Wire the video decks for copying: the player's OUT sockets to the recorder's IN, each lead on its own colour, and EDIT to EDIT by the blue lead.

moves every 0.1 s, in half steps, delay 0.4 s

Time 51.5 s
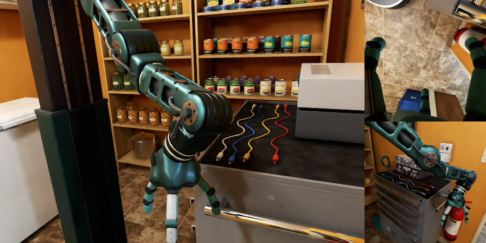C518 R494587358500600500581500441148t500416653i573542653m427542653e474507400

hold
R505494485494506497500t500506500i495497500m505497500
R509482461486514489500t500512500i490494500m510494500
R512468435477526483500t500511500i490494500m510494500
R511458419472534478500t500509500i491495500m509495500
R508446406468540474500t500506500i491495500m509495500
R500436402465546471500t500505500i491495500m509495500
R491430405465548469500t500505500i491495500m509495500
R482426409467550467500t500507500i491495500m509495500
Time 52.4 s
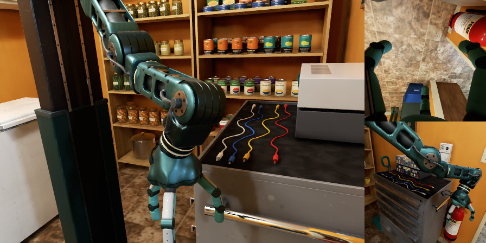C518 R496583348507599487571486431128t500427653i563536653m437536653e472508399

R469420415468552463500t500508500i491495500m509495500
R457418425471556462500t500508500i490494500m510494500
R445418437475558461500t500508500i490494500m510494500
R434418449477558459500t500508500i490494500m510494500
R425426464482558456500t500508500i490494500m510494500
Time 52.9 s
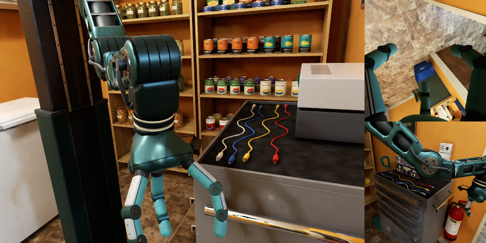C518 R495564322520586452529448419102t500437653i550529653m450529653e463510396

R418434481487558453500t500508500i489494500m511494500
R415444498491558451500t500511500i489494500m511494500
R412454516495558448500t500512500i489493500m511493500
R414470533502554445500t500513500i489493500m511493500
R420484548508552445500t500513499i494497499m506497499
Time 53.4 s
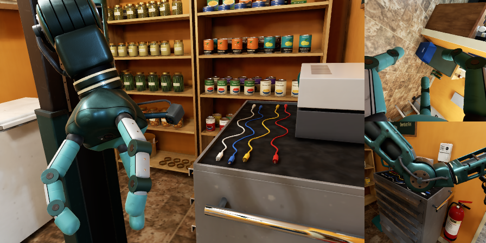C518 R478543308515566426464434434071t500450653i535520653m465520653e451516398

R429498564515550444500t500513499i494497499m506497499
R439510578521546443500t500513500
R450522590525542442500t500504498i492495497m508495497
R463530599529538442500t500514494i478487489m522488489
R476534603535536442500t500502501i500500501m500500501
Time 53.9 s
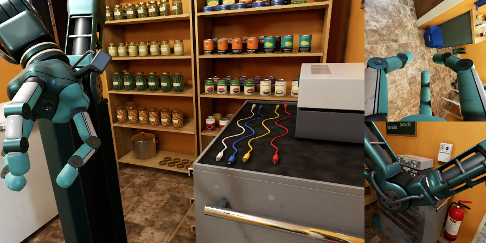C518 R453534317506563423409471469035t500470652i521512652m479512652e435529412

R490534608537532442500t500511497i492495495m508495495
R502532610539528442500t500495503i511506505m489506505
R513530612541526443500t500497501
R521524606541522445500t500495503
R525518596538520448500
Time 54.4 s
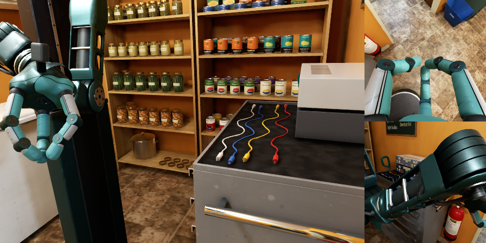C518 R445541344520576439404528504011t500482651i510506649m490506649e430538434

R524510578532514457500
R522506557525510466500
R514502533516506479500
R506502513
hold
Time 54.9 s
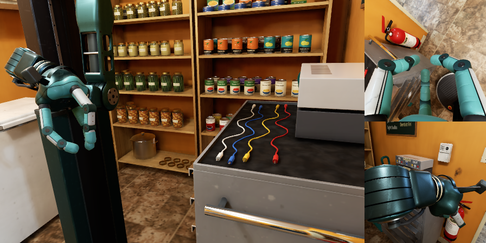C518 R451547370546578457428561534024t500480653i518510652m482510652e434542453

hold
R500500500
B500500502
B500500508
B500500517
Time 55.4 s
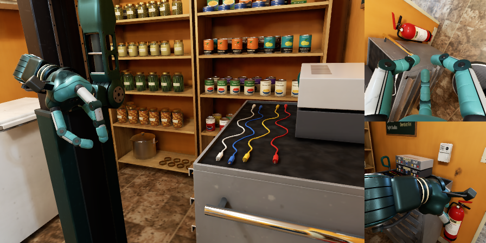C518 R454547376554575463438566543024t500480653i518510652m482510652e437542460

B500500527
B500500535
R502500500 B500500543
B500500550
B500500557
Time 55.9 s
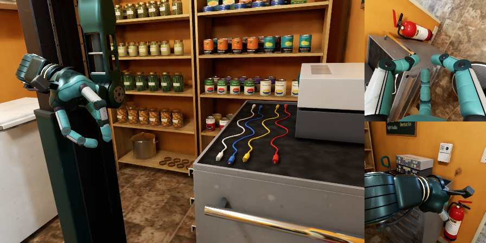C518 R456547377555575465436566540024t500480653i518510652m482510652e437542460

B500500563
B500500568
B500500573
B500500577
B500500581
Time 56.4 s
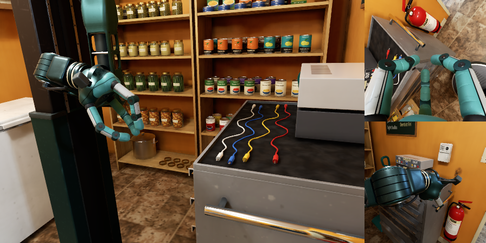C518 R472547385561575475430566528024t500480653i518510652m482510652e438542463

B500500583
B500500585
R500500502 B500500585
B500500585
B500500584
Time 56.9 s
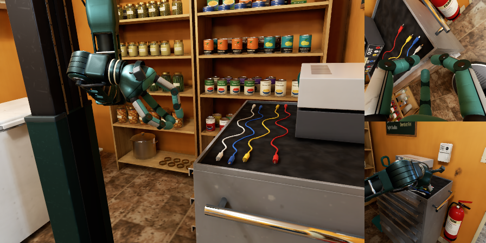C518 R494547403565575493425566508024t500480653i518510652m482510652e439542468

B500500581
B500500579
B500500575
B500500570
B500500564
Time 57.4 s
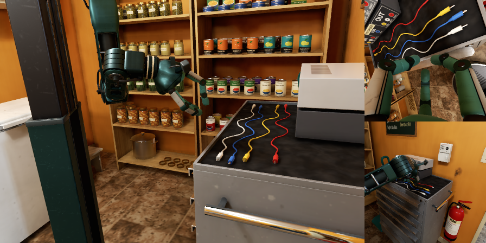C518 R510547429564575513426566485024t500480653i518510652m482510652e439542475

B500500558
B500500551
R500500498 B500500544
B500500536
B500500528
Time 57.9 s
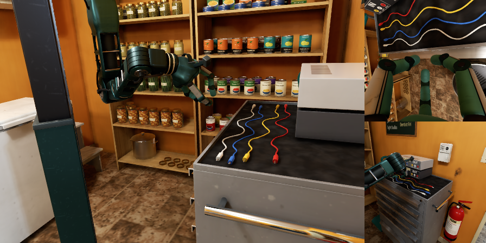C518 R517547454559575529433566466024t500480653i518510652m482510652e436542479

B500500520
B500500511
R500500498 B503500506
B514500512
B530501526
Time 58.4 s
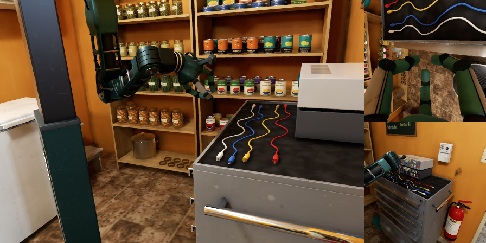C518 R519547467554575537438566457024t500480653i518510652m482510652e435542482

R507502507 B545502540
B553502547
B555502547
B550502544
B538501535
